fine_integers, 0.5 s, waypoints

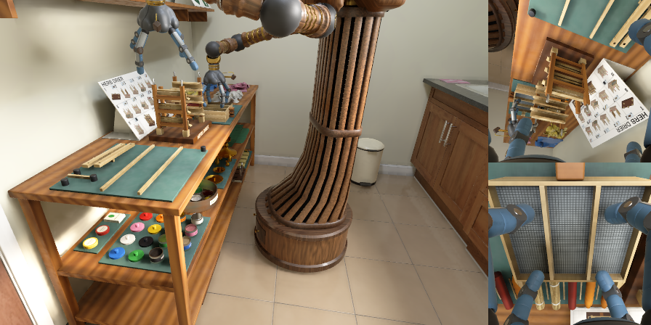R 530 -153 893, 0 0 -100, 84 55 -1, 119, tips 0 -69 179, 68 0 179, 0 69 179, -69 0 179. L 674 405 1181, 5 -25 -97, 56 81 -18, 180, tips 0 100 179, 146 0 157, 0 -99 179, -145 0 158. Base. Camera 427 1475 1302, -3 -90 -44, -100 4 0
53036,-15303,89290,-14912,-27640,96,11884,0,-6899,17907,6842,12,17887,18,6945,17889,-6875,15,17902,67439,40468,118147,8771,28640,-3448,17965,0,9992,17900,14624,-17,15724,13,-9933,17885,-14547,-1,15762,0,0,0

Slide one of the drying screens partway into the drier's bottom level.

52938,-15212,86984,-14907,-27632,-12,11907,0,-6882,17906,6822,12,17894,6,6853,17889,-6929,15,17920,67450,40443,118145,8772,28641,-3454,17976,0,9983,17904,14615,-18,15733,13,-9972,17876,-14554,-1,15754,1,0,1
